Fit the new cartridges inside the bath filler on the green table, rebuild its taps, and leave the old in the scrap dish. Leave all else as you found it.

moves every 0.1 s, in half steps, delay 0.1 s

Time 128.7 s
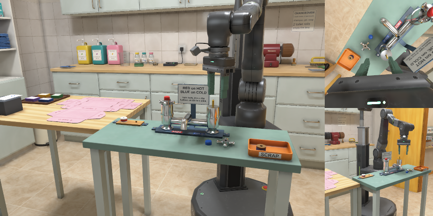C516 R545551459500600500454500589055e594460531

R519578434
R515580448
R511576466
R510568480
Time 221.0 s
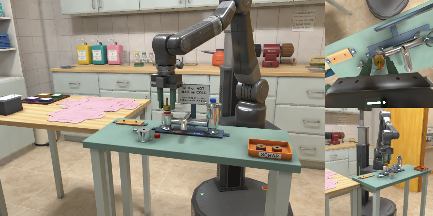C516 R501565483500600500584500445040e573466526

R503498501500406500500
R503498501500386500500
R501498502500384500500
R500496500498382501500
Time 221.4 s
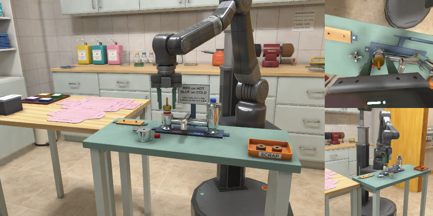C516 R501565483500600500598500517040e573466526

R500496500498384501500
R503496501500384500500
R503498501500384500500
R503498501500384500500
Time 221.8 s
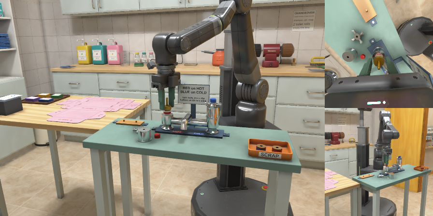C516 R501565483500600500551500586040e573466526

R503498501500384500500
R503498501500382500500
R502500499500382500500
R500500500500384500500
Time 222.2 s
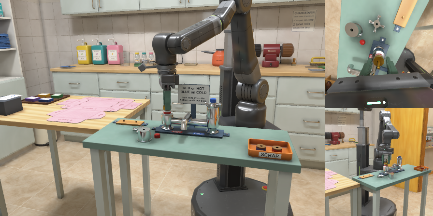C516 R501564483500600500479500598040e573466526

R501498502500384500500
R501498502500384500500
R503498501500384500500
R503500501500384500500
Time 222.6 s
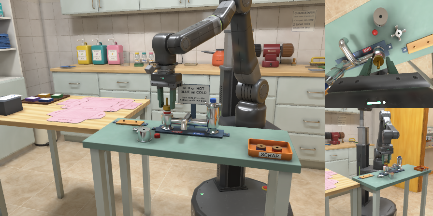C516 R501564483500600500408500538040e573466526

R503500501498384501500
R503498501498384501500
R503498501500382500500
R502498499500382500500
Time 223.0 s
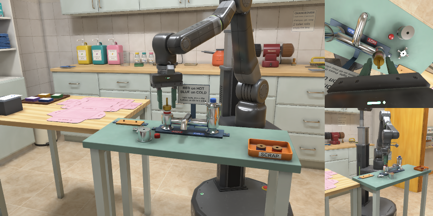C516 R501564483500600500411500455040e573466526

R500500500500392500479
R501498502500432500500
R503498501500474500500
hold
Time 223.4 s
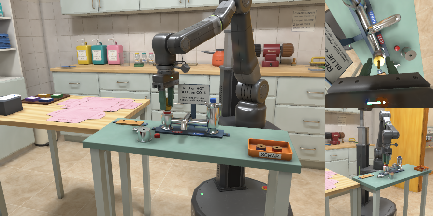C516 R501564483501600500444501417040e573466526

hold
hold
R503500501500508500500
R503500501500548500500
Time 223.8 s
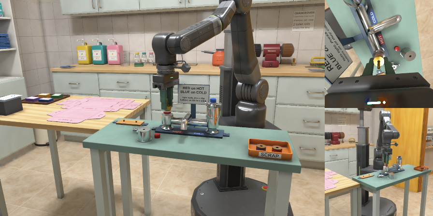C516 R501564483500600500443501418029e573466526

R503500501500590500500
R503500501500612500500
R503500501500616500500
R501500502500616500500
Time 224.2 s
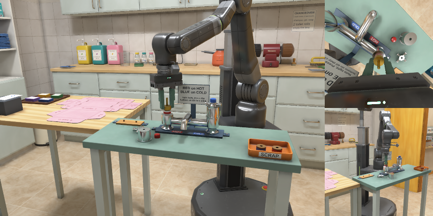C516 R501564483500600500403500478029e573466526

R501500502500616500500
R501500502502618499500
R501500502502618499500
R501500502500616500500
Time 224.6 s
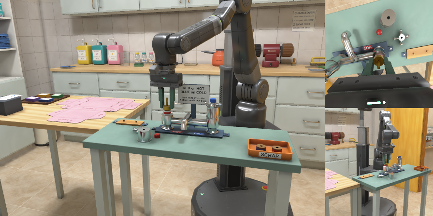C516 R501565483500600500414501550029e573466526

R501500502500616500500
R501500502502616499500
R501500502502616499500
R501500502502618499500
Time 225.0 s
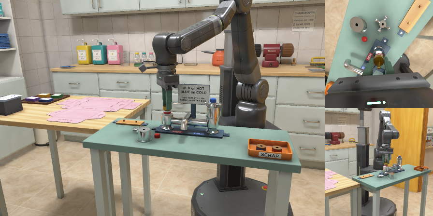C516 R501565483500600500481500598029e573466527

R501500502500618500500
R501500502500616500500
R501500502502616499500
R501502502502616499500
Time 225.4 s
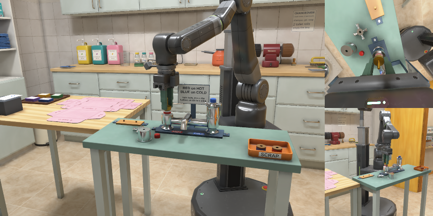C516 R501565483500600500570500572029e573466527

R501502502500618500500
R501502502500618500500
R501502504502616499500
R501502504500616500500
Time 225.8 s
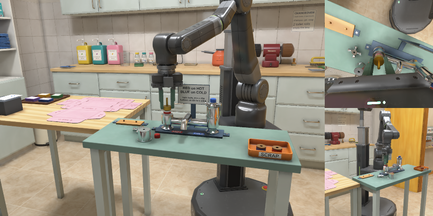C516 R501565483500600500600500494029e573466526

R501502504500610500511
R501500504500570500500
hold
R501500504500504500500
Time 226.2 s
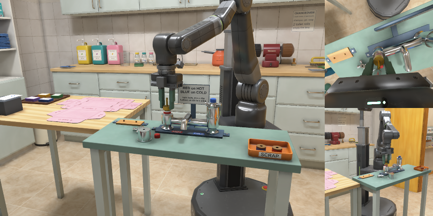C516 R501565483499600500583500445040e573466526

hold
hold
R502498499500452500500
R502498499500404500500
R502498499500384500500
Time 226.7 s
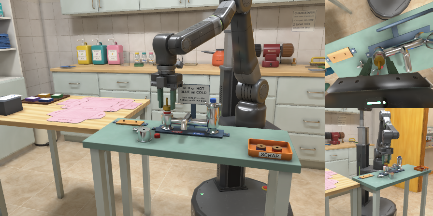C516 R501565483500600500594500465040e573466526

R503498501500384500500
R503500501500384500500
R503500501500384500500
R501498502500384500500
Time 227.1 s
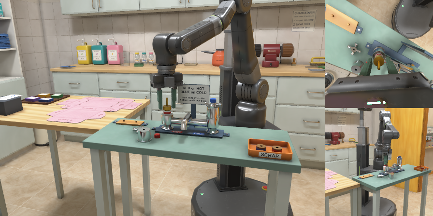C516 R501565483500600500588500548040e573466526

R501498502500384500500
R503498501500382500500
R502498499500382500500
R502498499500384500500
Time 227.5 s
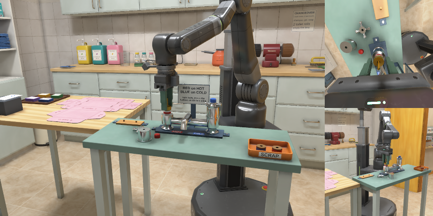C516 R501565483500600500521500598040e573466526

R501500502500384500500
R503500501500384500500
R503498501500384500500
R502498499500384500500
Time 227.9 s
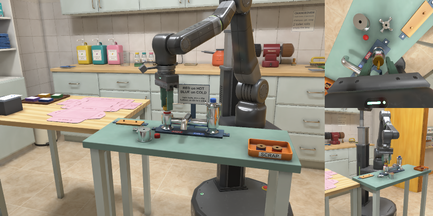C516 R501565483500600500440500580040e573466526

R501498502500384500500
R501500502500384500500
R503500501498382501500
R502498499498382501500
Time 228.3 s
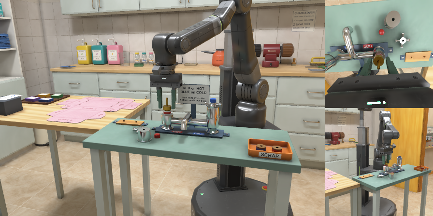C516 R501565483500600500400500507040e573466526

R501498502500384500500
R501498502500384500500
R503500501500392500479
R502498499501432502500
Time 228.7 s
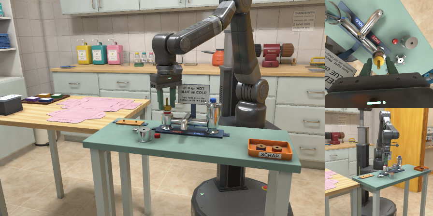C516 R501565483501600500422501437040e573466526

R502498499501474502500
hold
hold
hold
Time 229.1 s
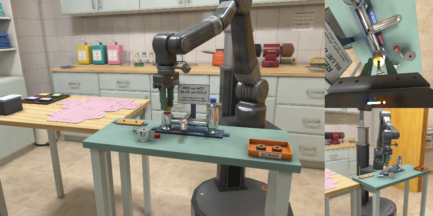C516 R501565483500600501445501417029e573466526

R501500502498508501500
R501500502498548501500
R501500502500590500500
R501500502500612500500
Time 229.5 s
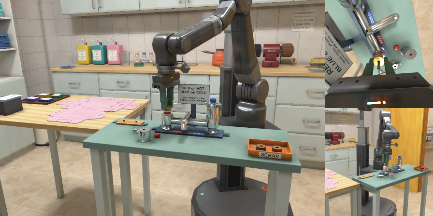C516 R501565483500600500434500425029e573466526

R501500502500616500500
R501500502500616500500
R501500502500616500500
R501500502500618500500
